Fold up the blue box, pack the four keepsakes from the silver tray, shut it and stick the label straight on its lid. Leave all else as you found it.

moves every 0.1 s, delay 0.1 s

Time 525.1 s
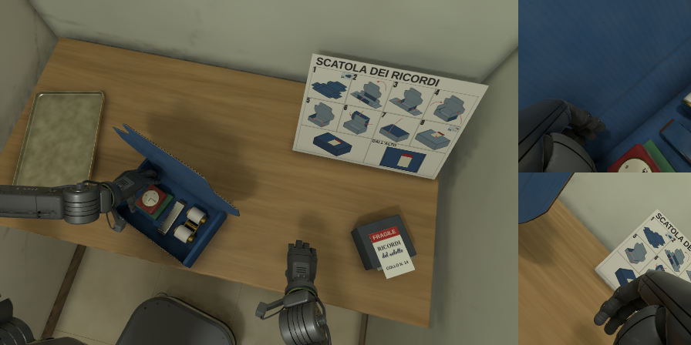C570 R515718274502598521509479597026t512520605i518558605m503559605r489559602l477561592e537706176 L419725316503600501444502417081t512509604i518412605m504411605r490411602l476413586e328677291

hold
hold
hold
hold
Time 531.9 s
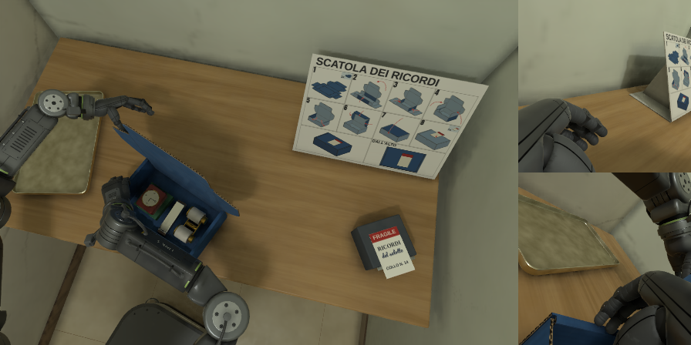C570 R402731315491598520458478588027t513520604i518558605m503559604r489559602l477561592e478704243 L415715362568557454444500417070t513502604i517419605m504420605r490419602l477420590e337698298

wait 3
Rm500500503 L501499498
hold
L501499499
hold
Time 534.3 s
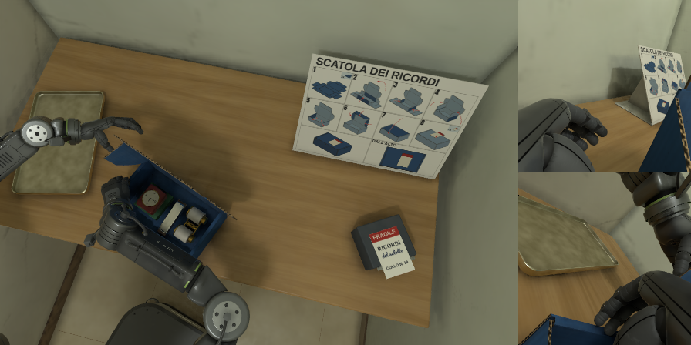C570 R402730315491598520458478588026t513520604i518558605m503558605r489559602l477561592e478703243 L412712345571557459444512418070t510502605i517419605m504420605r490419602l477420590e316699290

L504498496498500501500
hold
Rm500502502 Lt505501500
hold
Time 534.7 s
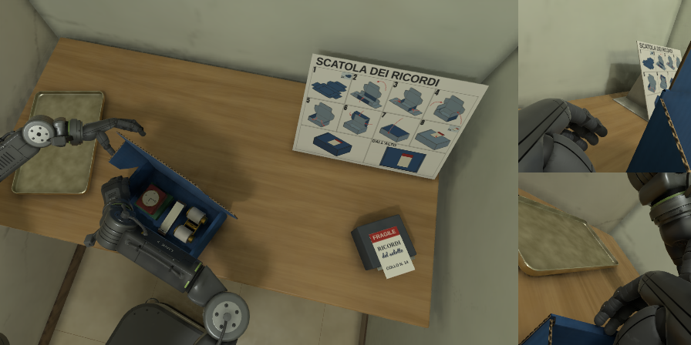C570 R402730315491598520458478588026t513520604i518558605m503559605r489559602l477561592e478703243 L413711344570557457443509418073t513505604i517419605m504420605r490419602l477420590e317698290

L503498497499499501500t501493501i500505500m500505500r500505500l500505502
L507496491498498502500t499493500
L511494487497498502500i500505500m500505500r500505500l500505502
L513493485t500494500i500505500m500505500r500505500l500505501
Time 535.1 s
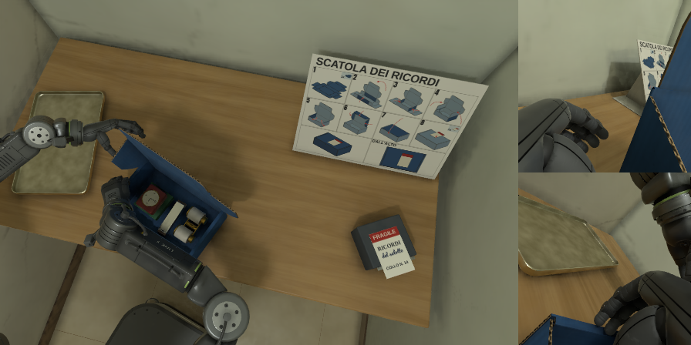C570 R402730315491598520458478588026t513520604i518558605m503559605r489559602l477561592e478703243 L414710342570557457444507417064t512500604i517424605m504424605r490423602l477424591e317697290

L514493486t502493500i500505500m500505500r500505500l500505500
Rm501502502 L514493489t503493501i500505500m500505500r500505500
L514494491t503494501i500505500m500505500r500505500l499503500
L514494494t503494501i500505500m500505500r500505500l499504500
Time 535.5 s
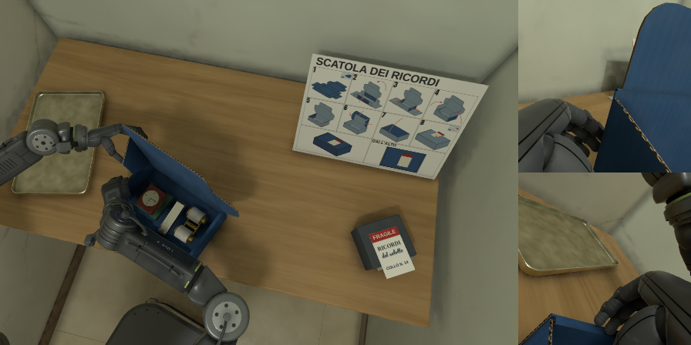C570 R402730315491598520458478588027t513520604i518558605m503559605r489559602l477561592e478703243 L419708338570557457445505417051t510494604i517429605m504429605r490429602l478430592e318695290

L513493495i500505500m500505500r500505500l500505500
L511494496501500499500t502501500i500505500m500505500r500505500l500504500
L508495496502500499500i500505500m500505500r500505500l500504500
L506496496502500498500t502502500i500505500m500505500r500505500l500505500
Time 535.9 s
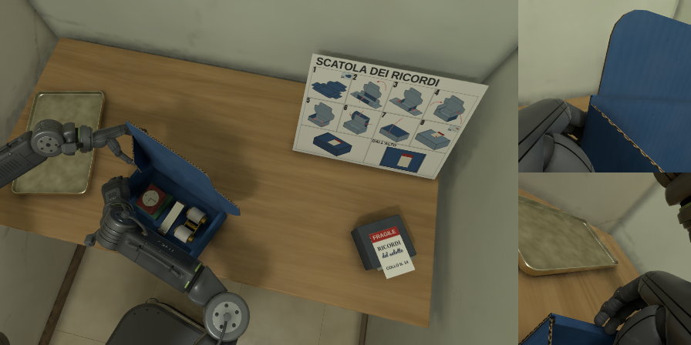C570 R402730315491598520458478588027t513520604i518558605m504559605r489559602l477561592e478703243 L423706337570557457444506417043t510492605i517436605m504436605r490435602l477435592e320694291

L504497497502500499500i500505500m500505500r500505500
Li500505500m500505500r500505500l500505500
L502500498i500505500m500505500r500505500l500505500
Rm500503502 Li501500500m500505500r500505500l500505500
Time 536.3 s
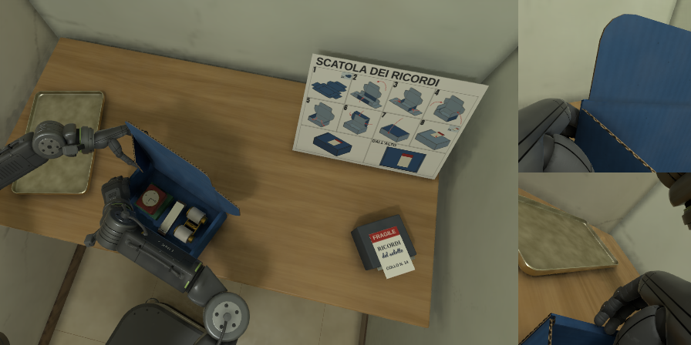C570 R402730315491598520458478588027t513520604i518558605m504559605r489559602l477561592e478703243 L424705336571557458444508417040t510494605i517441605m504442605r490441602l477441592e320694292

L501501498m500505500r500505500l500505500
Lt503493500i500504499m500501499r500505500l500504500e499497499
Lt503477497i499512497m500504498
Lt504464492i499518494m500507496r500505498
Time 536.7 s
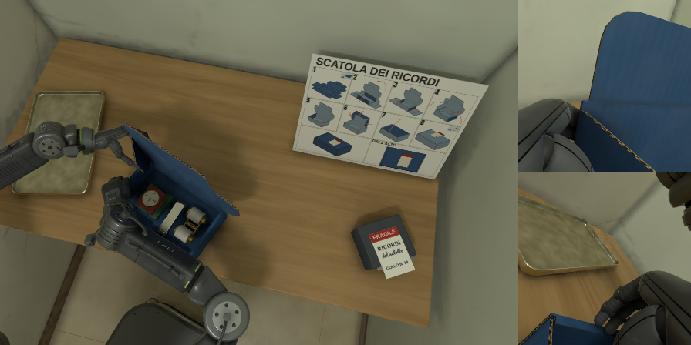C570 R402730315491598520458478588027t513520604i518558605m503559605r489559602l477561592e478703243 L424706336571557458444509417036t511493605i518443605m504445605r490446603l477446592e320694292

Rm500502503 L500499499t504465490i499517494m500509496r500507498
Lt503474490i499519493m500510497r500504499l500501500
Lt500489496i499519493m500510499l500507500
Lt501486494i501522491m500511498r500502499l500508500
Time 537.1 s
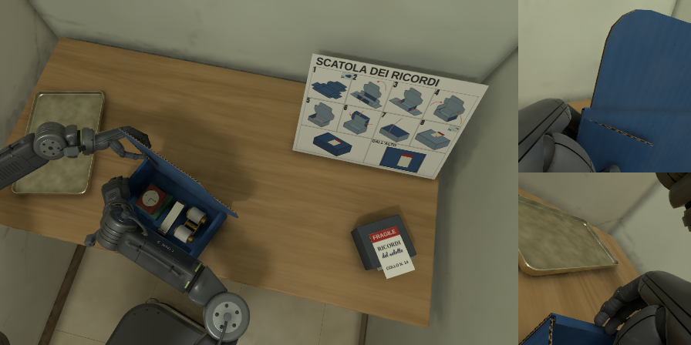C570 R402730315491598520458478588027t513520604i518558605m503559605r489559602l477561592e478703243 L425705336571557458444508417003t513468601i514453603m504452603r490452601l477448592e320693291

L500499500r500502499
Lt501484494i499518493m501509497r500501500l500507500
Lt500485495i499515494m501508498l500506500
hold
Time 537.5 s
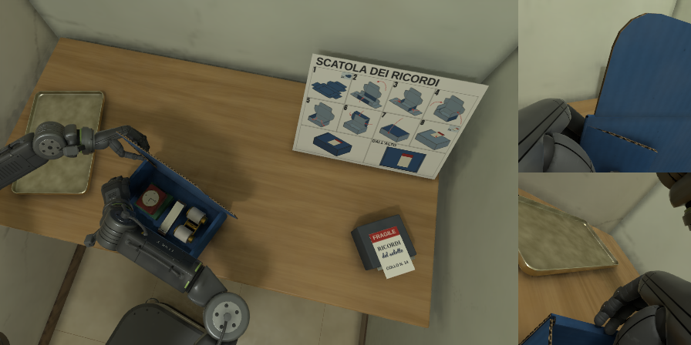C570 R402730315491598520458478588027t513520604i518558605m503559605r489559602l477561592e478703243 L424705336571557458444508417002t512472602i517458604m504457604r490453601l476456592e320693291

Lt500483494l501503499
Lt501479491i498514493m500507496r500501500l502503499
Lt501475489i498515492m500508495
Lt502472487i498517491m501509495r500502500
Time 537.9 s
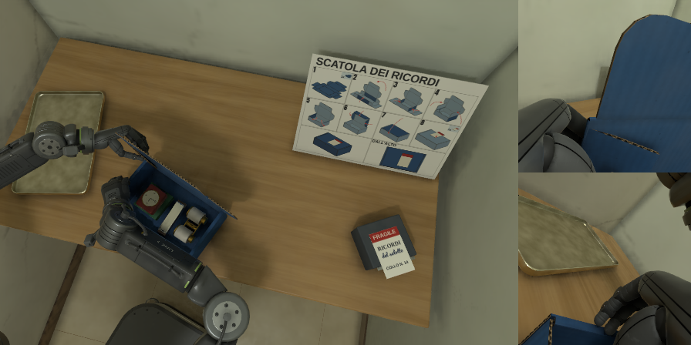C570 R402730315491598520458478588026t513520604i518558605m503559605r489559602l477561592e478703243 L424705336571557458444509417002t512473603i518459604m503458604r490454601l477458593e320693291

Li498517490
Lt502470486i498521489m502513494r500502500
Rm500503502
hold
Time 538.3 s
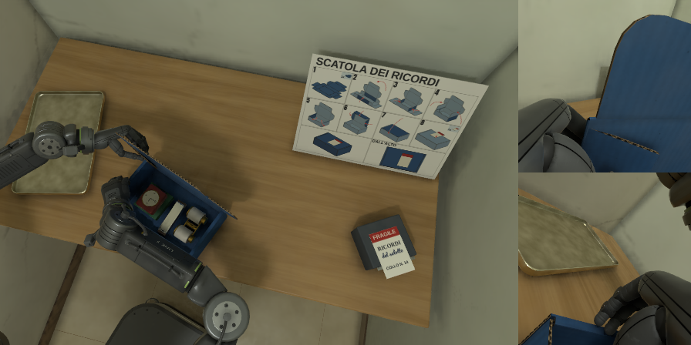C570 R402730315491598520458478588026t513520604i518558605m503559605r489559602l477561592e478703243 L424705336571557458444509417002t511473603i517459605m504459605r490456601l477458593e320693291

L500500498t501483494i499510495m500506496l501501499
L497500498t500499500i500499500m500500499r500499500l500499500
L495500499t500500499i500498500m501498500r500498500
L493500500t500501500i500498500m501498500r500497500l500498500
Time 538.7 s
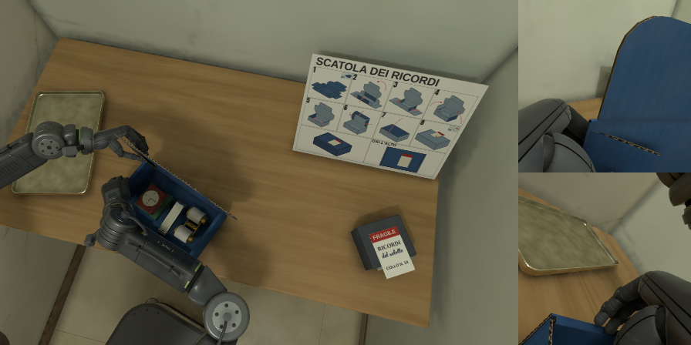C570 R402730315491598520458478588027t513520604i518558605m503559605r489559602l477561592e478703243 L424705336571557458444509417004t512475604i518458605m504458605r490456601l477457593e320693291

L491500501t500501499i500498499m501498499r500497500l500498500
L489500501t500501499i500498499m501498499r500497500l500498500
L489500501t500506500i500487499m501489499r500491501l501488499
L490500502t501512501i500480499m500484499r500488501l500479499
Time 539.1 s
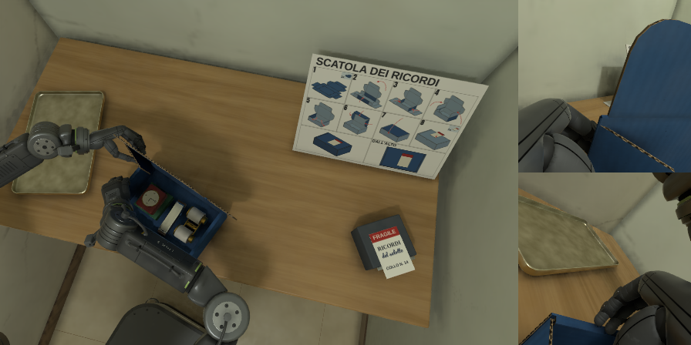C570 R402730315491598520458478588027t513520604i518558605m503559605r489559602l477561592e478703243 L421705336571557458444508417014t511479603i518453605m505452606r490451601l477454593e318694290

L490500504t502518500i500474498m499479498r500482501l500478499
L491500505t502524499i499479500m498479499r500481500l498479499
L492500506t501521499i499484501m498480500r500480500l500484497
L493500507t500510500m499488501r500485500l500489497
